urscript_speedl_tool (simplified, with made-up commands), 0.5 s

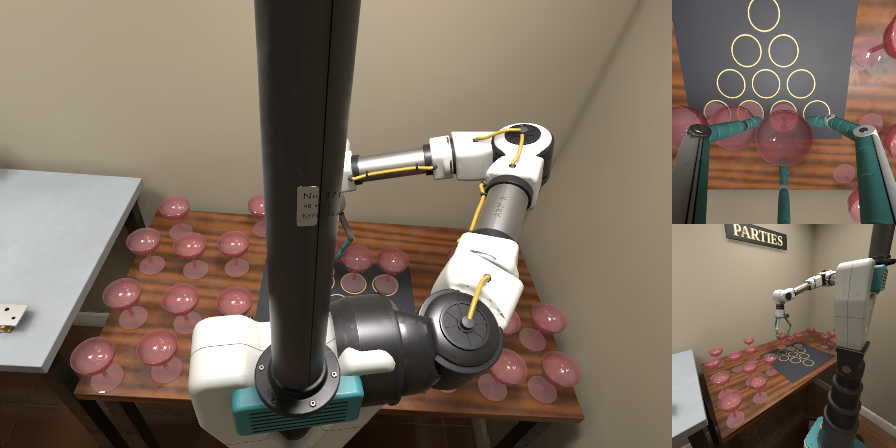R 31 831 755, 0 100 0, -86 0 51, 74, tips 0 -43 200, 38 22 199, -38 21 199. Base. Camera 1733, 5 70 71, 100 -7 0

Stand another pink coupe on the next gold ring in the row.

speedl(in_tool([-0.001, 0.000, 0.043, 0.00, 0.00, 0.00]), a=5)
rq_move(168)
set_thumb([0.000, 0.000, 0.000])
set_index([0.000, 0.000, 0.000])
set_middle([0.000, 0.000, 0.000])
set_base([0.000, 0.000, 0.000])
